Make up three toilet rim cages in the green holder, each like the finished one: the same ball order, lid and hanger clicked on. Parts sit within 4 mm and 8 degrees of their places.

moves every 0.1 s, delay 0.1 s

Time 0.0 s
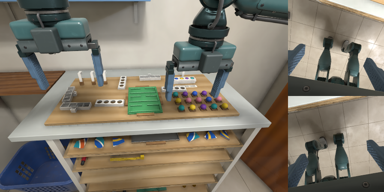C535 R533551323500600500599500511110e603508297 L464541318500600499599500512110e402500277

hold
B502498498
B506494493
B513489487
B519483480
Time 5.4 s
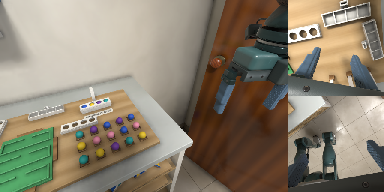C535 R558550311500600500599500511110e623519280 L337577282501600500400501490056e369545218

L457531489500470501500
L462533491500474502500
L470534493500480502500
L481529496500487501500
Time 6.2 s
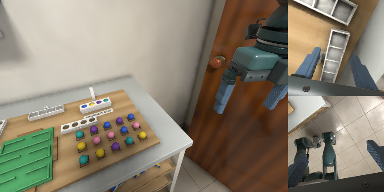C535 R558550311500600500599500511110e623519280 L316599276500600500419499442056e368543222

hold
hold
L500506501500501499500
L500512501
L500515501501501500500
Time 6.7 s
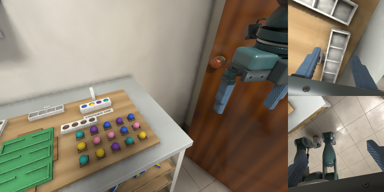C535 R558550311500600500599500511110e623519280 L316601277500600500418500443056e368543223

L500514500
L500508499500500500500
L500503500
hold
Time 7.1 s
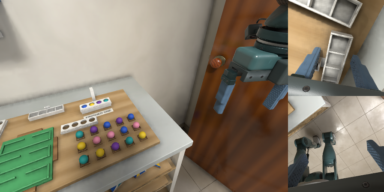C535 R558550311500600500599500511110e623519280 L316606277500600500418500443056e368543222

L500500500500500500476
hold
hold
hold
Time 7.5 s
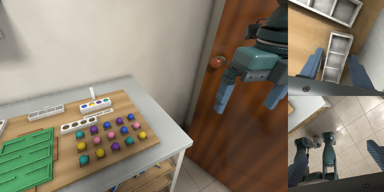C535 R558550311500600500599500511110e623519280 L316606277500600500418500443039e368543223

hold
hold
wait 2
L501495501500499500500
L505489503500497500500
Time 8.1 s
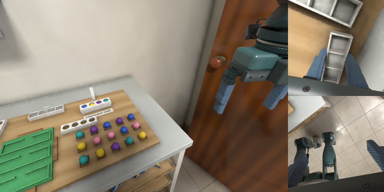C535 R558550311500600500599500511110e623519280 L316605277500600500418500443035e368543222

L516488510500493500500
L528489517500488500500
L537491523500483500500
L542493526500480500500
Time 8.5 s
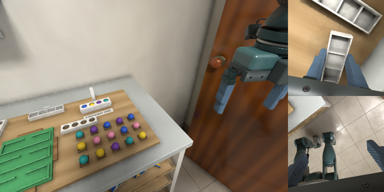C535 R558550311500600500599500511110e623519280 L327600284500600500429500429035e368544220

L544494527500479500500
L545495528500479499500
L546495529500478499500
L545496528500479499500
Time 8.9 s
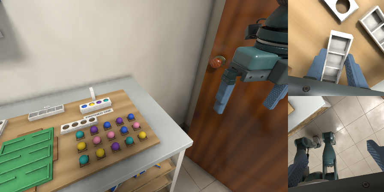C535 R558550311500600500599500511110e623519280 L347598296500600500455500411035e368542223

L545497528500479500500
L545498528500478500500
L546498528501478499500
L545498528501479499500e503486527
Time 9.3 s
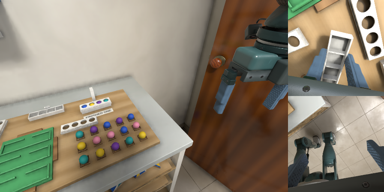C535 R558550311500600500599500511110e623519280 L367597308500600500486500401035e368538233

L545499528500479500500e505482533
L545499528500478500500
L545501527500478499500
L544502528500479499500
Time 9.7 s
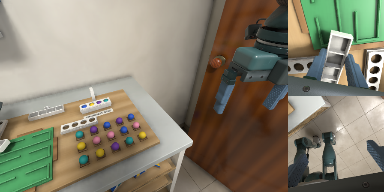C535 R558550311500600500599500511110e623519280 L387597320500600499518500402035e371532247

L541503526500480500500
L537505523501482500500
L526506516501488500500
L516507510500493499500
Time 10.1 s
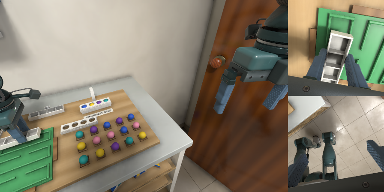C535 R558550311500600500599500511110e623519280 L403599330499600499542500409035e376529261

L507504505500496499500
hold
hold
hold
hold
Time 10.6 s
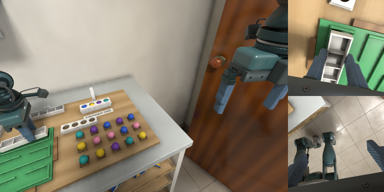C535 R558550311500600500599500511110e623519280 L405600331500600499546499411035e377529263

L501503499499501502500
L501505499497501504500
L501507500
L501507500
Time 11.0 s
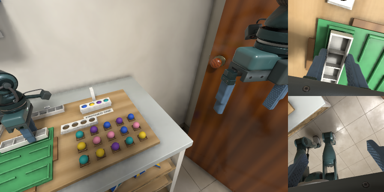C535 R558550311500600500599500511110e623519280 L405602331497600497545498411035e378529265

L500506500
L500505500500500500512
L500504500
L500502500
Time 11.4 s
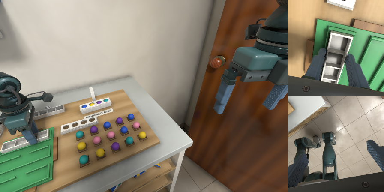C535 R558551311500600500599500511110e623519280 L405604331497600497545499411047e378530265

hold
hold
hold
L500494500
L499489502500500500509
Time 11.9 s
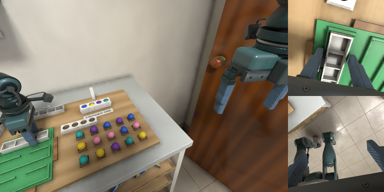C535 R558550311500600500599500511110e623519280 L405603331497600497545499411047e378530265

L496488509
L491490519e507495510
L486493530500500499500e512496518
L481494538501500499500
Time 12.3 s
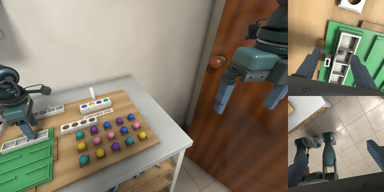C535 R558551311500600500599500511110e623519280 L402599339497600497545498411056e381528270

L479496541501499499500
L480497542501499499500
L481499539501500499500
L483501534501500499500
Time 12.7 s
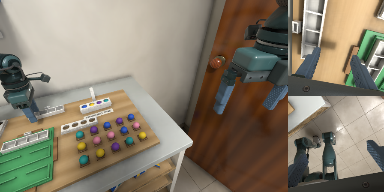C535 R558551311500600500599500511110e623519280 L393597357500600498546498411056e392532283

L488503524
L493504515501500500500
L497502507
L499501502
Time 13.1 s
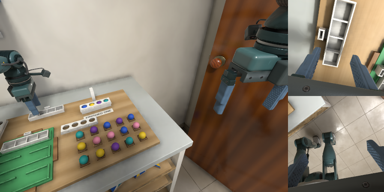C535 R558551311500600500599500511110e623519280 L389599364501600498546498411056e400536291

hold
hold
L499504501
L500508502501500500500
L501513501
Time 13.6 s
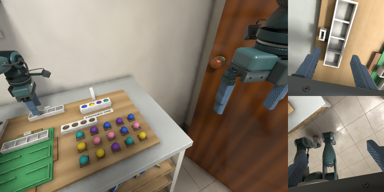C535 R558551311500600500599500511110e623519280 L389600364500600499546499411056e400537291

L500515500
L499514501
L500509501
L501505500
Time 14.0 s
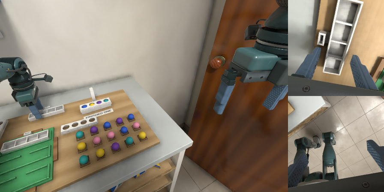C535 R558551311500600500599500511110e623519280 L389606365500600500546499411056e400540291

hold
hold
L500500500500500501477
hold
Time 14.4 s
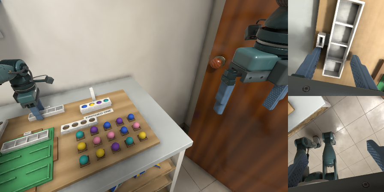C535 R558551311500600500599500511110e623519280 L389607365500600500546499411056e400540291

hold
hold
hold
hold
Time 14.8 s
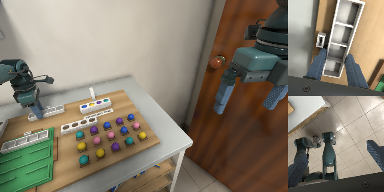C535 R558551311500600500599500511110e623519280 L389606365500600500546500411035e400540291

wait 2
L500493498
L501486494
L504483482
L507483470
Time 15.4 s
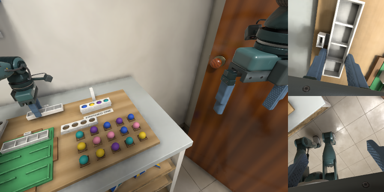C535 R558551311500600500599500511110e623519280 L390602361499600500546500411035e395535287

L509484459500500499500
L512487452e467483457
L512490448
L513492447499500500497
